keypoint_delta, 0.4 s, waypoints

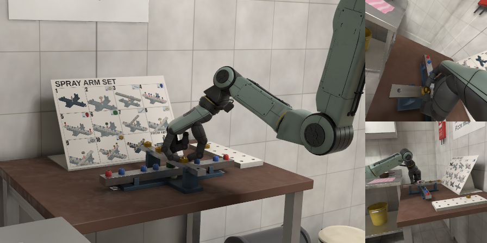R 15 413 1521, 1 100 0, -100 1 -6, 7, tips 18 37 128, 25 74 131, 8 52 78, -14 50 70. Base. Camera 487, 1 19 98, 100 -3 0

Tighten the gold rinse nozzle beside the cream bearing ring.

R502500501491501495506500505t507518491i502482490m500501499r500503498 B500500500
